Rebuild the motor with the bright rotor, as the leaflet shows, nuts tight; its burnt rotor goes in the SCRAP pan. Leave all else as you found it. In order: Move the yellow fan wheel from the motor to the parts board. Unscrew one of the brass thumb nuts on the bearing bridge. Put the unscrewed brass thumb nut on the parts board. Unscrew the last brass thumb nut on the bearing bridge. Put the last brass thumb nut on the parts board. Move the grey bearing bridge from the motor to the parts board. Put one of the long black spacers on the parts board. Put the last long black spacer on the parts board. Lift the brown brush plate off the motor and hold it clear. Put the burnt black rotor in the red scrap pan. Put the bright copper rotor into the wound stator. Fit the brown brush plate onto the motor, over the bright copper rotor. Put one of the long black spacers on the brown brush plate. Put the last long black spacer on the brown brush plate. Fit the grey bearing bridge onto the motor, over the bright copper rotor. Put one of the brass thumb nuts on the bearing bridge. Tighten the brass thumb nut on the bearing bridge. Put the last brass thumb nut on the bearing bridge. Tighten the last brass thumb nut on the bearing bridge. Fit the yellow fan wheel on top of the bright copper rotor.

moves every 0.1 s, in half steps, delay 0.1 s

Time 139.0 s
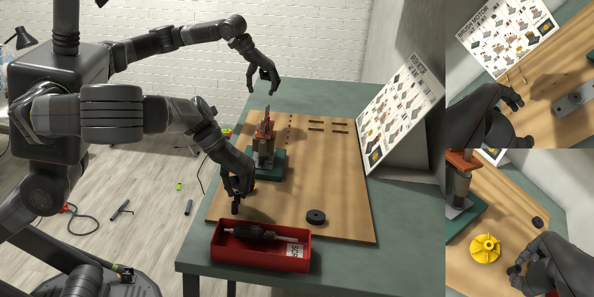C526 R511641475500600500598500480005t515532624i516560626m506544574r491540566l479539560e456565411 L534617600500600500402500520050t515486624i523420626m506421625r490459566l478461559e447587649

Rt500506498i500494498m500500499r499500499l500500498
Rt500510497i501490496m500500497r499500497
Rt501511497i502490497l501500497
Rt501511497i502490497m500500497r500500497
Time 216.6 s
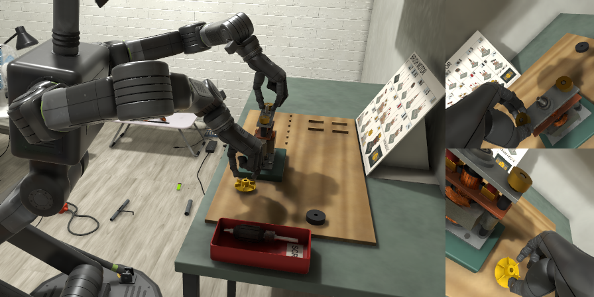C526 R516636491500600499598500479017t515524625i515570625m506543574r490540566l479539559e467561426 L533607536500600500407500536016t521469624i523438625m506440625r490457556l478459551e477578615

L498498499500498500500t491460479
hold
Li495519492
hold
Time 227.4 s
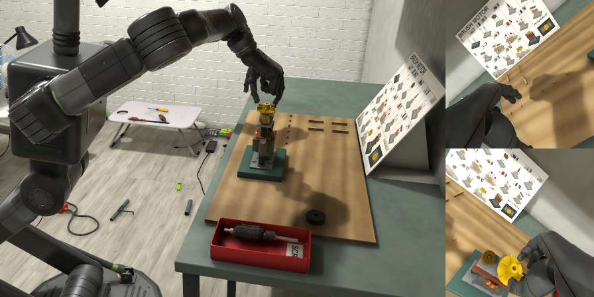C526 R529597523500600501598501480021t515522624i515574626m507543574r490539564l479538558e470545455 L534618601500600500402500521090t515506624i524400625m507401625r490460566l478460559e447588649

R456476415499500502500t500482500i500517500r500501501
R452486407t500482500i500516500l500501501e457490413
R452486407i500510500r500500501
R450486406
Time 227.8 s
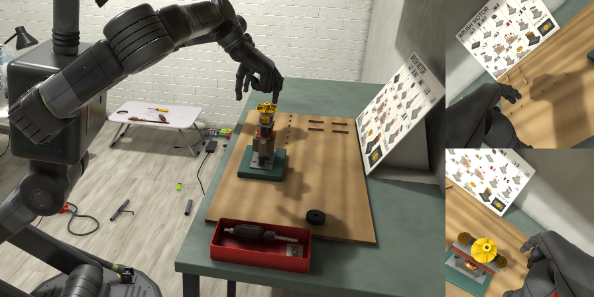C526 R521591506499600501598501480054t515500625i515596626m506543574r490540566l479539559e462542439 L534618600500600500402500521090t515506624i524400625m507401625r490460566l478460559e447588649

R451488409
R453488412
R457488420497500501500
R468490437
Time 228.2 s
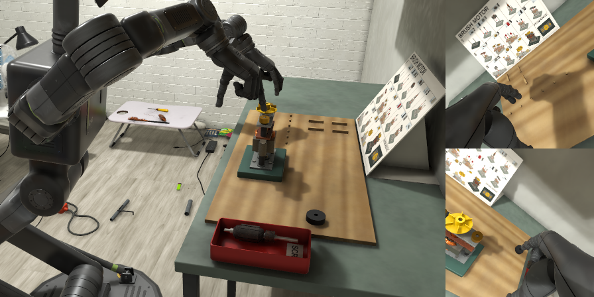C526 R511589487500600501598501480062t515494624i515600626m506543574r490540566l479539560e451544420 L534618601500600500402500521090t515506624i524400625m507401625r490460566l478460559e447588649

R478492458e469508467
R487496479500500500500e481500485
R496498492e493500496
hold
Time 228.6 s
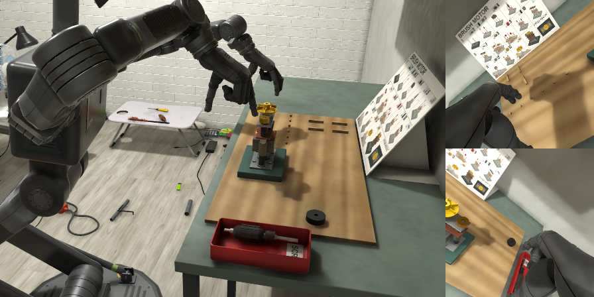C526 R506588478500600500598500480062t515494624i515600626m506543574r490540566l479539560e444546412 L534618600500600500402500521090t515506624i524400625m507401625r490460566l478460559e447589649

hold
hold
hold
hold
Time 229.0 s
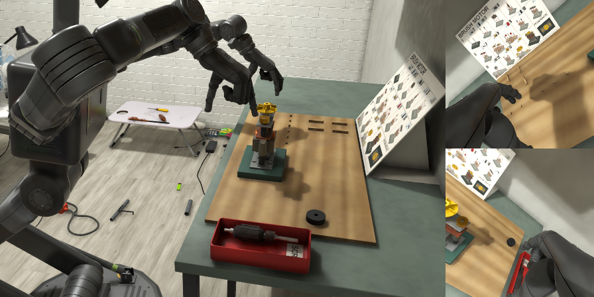C526 R506588478500600500598500480062t515494624i515600626m506543574r490540566l479539560e444546412 L534618600500600500402500521090t515506624i524400625m507401625r490460566l478460559e447589649

hold
hold
hold
hold
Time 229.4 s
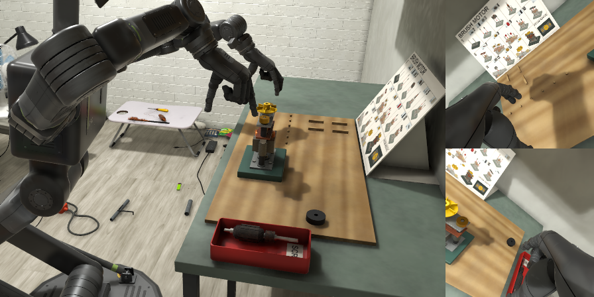C526 R506588478500600500598500480062t515494624i515600626m506543574r490540566l479539560e444546412 L534618600500600500402500521090t515506624i524400625m507401625r490460566l478460559e447589649

hold
hold
hold
hold
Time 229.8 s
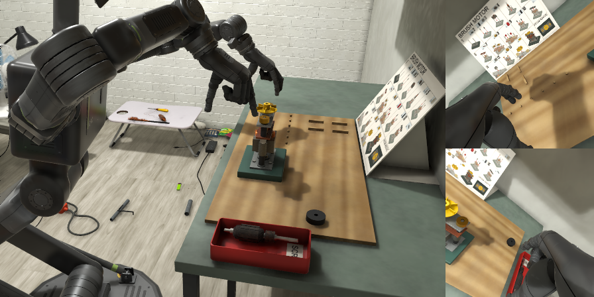C526 R506588478500600500598500480062t515494624i515600626m506543574r490540566l479539560e444546412 L534618600500600500402500521090t515506624i524400625m507401625r490460566l478460559e447589649

done
